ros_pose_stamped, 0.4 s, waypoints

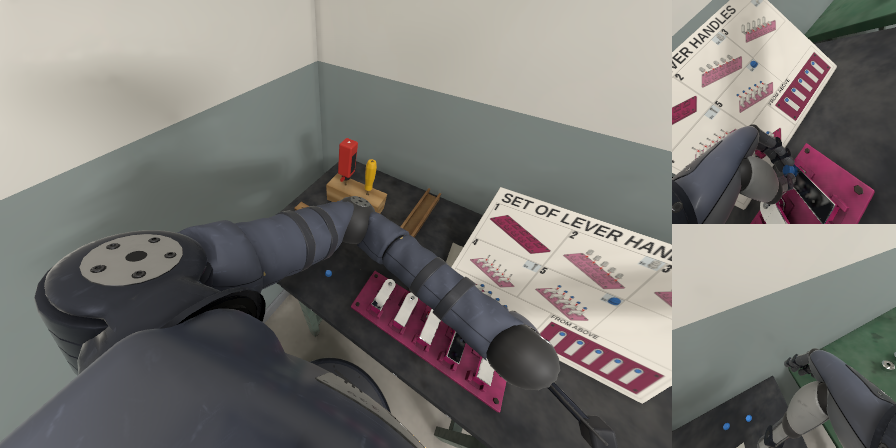R 616 -613 1129, 38 56 -73, 70 -69 -17, 96, tips 15 -12 123, 21 106 124, 4 106 125, -13 107 122, -28 104 102. L 367 -178 942, 0 -1 -100, -91 41 0, 7, tips 15 -35 124, 24 -57 125, 6 -57 125, -10 -42 58, -22 -41 53. Base. Head 35 52. Camera 110 44 1460, 50 35 -79, 57 -82 0
right_pose: {position: {x: 0.6155, y: -0.6129, z: 1.1287}, orientation: {x: -0.869, y: -0.333, z: -0.298, w: 0.210}}
right_gripper: {position: 0.0960}
right_thumb: {thumb_x: 0.0150, thumb_y: -0.0120, thumb_z: 0.1231}
right_index: {index_x: 0.0211, index_y: 0.1057, index_z: 0.1242}
right_middle: {middle_x: 0.0040, middle_y: 0.1064, middle_z: 0.1253}
right_ring: {ring_x: -0.0125, ring_y: 0.1067, ring_z: 0.1216}
right_little: {little_x: -0.0281, little_y: 0.1044, little_z: 0.1022}
left_pose: {position: {x: 0.3673, y: -0.1784, z: 0.9419}, orientation: {x: 0.545, y: -0.838, z: 0.003, w: 0.004}}
left_gripper: {position: 0.0072}
left_thumb: {thumb_x: 0.0149, thumb_y: -0.0349, thumb_z: 0.1237}
left_index: {index_x: 0.0241, index_y: -0.0568, index_z: 0.1247}
left_middle: {middle_x: 0.0055, middle_y: -0.0573, middle_z: 0.1246}
left_ring: {ring_x: -0.0104, ring_y: -0.0416, ring_z: 0.0585}
left_little: {little_x: -0.0219, little_y: -0.0408, little_z: 0.0531}
base: {forward: 0.0000, left: 0.0000, turn_left: 0.000}
head: {pan: 0.611, tilt: 0.910}

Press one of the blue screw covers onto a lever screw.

right_pose: {position: {x: 0.6169, y: -0.6138, z: 1.1274}, orientation: {x: -0.869, y: -0.333, z: -0.298, w: 0.211}}
right_index: {index_x: 0.0211, index_y: 0.1056, index_z: 0.1242}
right_ring: {ring_x: -0.0126, ring_y: 0.1067, ring_z: 0.1216}
left_pose: {position: {x: 0.3676, y: -0.1782, z: 0.9246}, orientation: {x: 0.545, y: -0.838, z: -0.002, w: 0.004}}
left_gripper: {position: 0.0000}
left_thumb: {thumb_x: 0.0189, thumb_y: -0.0639, thumb_z: 0.1107}
left_index: {index_x: 0.0211, index_y: -0.0439, index_z: 0.1187}
left_middle: {middle_x: 0.0055, middle_y: -0.0433, middle_z: 0.1176}
left_ring: {ring_x: -0.0104, ring_y: -0.0424, ring_z: 0.0569}
left_little: {little_x: -0.0218, little_y: -0.0415, little_z: 0.0514}
